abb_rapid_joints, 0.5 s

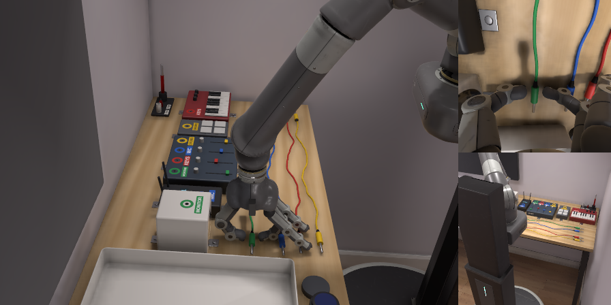R joints -49 59 -21 98 -133 -39 6, 506 294 804, -6 0 -100, -99 -14 6, 27, tips 0 -26 157, 30 122 159, 0 24 160, -30 122 159. Torso joints 851. Base. Camera 436 1126 1564, 13 -83 -54, -98 -18 4
MoveAbsJ [-48.8,58.7,-20.7,98.4,-132.8,-38.6,6.2], vmax, fine, tool0;
g_MoveTo 26.6;
Set_thumb [0.0,-25.7,157.5];
Set_index [30.3,122.4,159.1];
Set_middle [0.0,24.3,159.9];
Set_ring [-30.3,122.3,159.1];
Set_torso [850.7];
Set_base [0.0,0.0,0.0];

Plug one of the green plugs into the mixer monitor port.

MoveAbsJ [-48.7,59.0,-20.6,98.2,-132.7,-38.4,6.1], vmax, fine, tool0;
g_MoveTo 17.2;
Set_thumb [0.0,-21.4,158.1];
Set_index [30.3,124.4,157.1];
Set_middle [0.0,19.3,159.9];
Set_ring [-30.3,124.3,157.1];
Set_base [-0.1,0.0,0.0];
